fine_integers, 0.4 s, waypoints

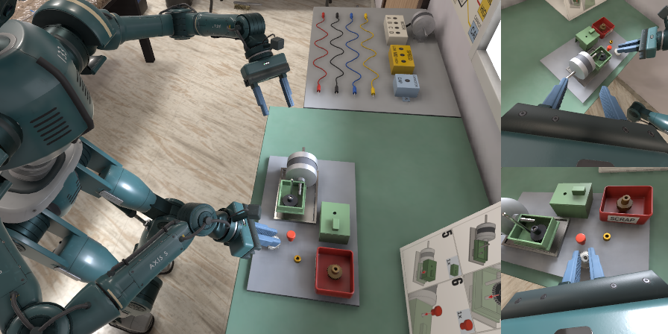R 572 -94 806, 66 30 -69, 41 -91 0, 15. L 544 201 943, 41 -59 -70, -82 -57 0, 60. Base. Camera 635 -497 1531, -16 63 -76, 98 18 -5
57215,-9388,80575,-26810,-5718,-11554,1542,54400,20143,94259,23094,-12009,9801,6006,0,0,0

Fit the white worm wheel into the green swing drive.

57190,-9409,81874,-26821,-5690,-11566,0,54411,20136,94331,23094,-12009,9800,6006,-7,-4,-1
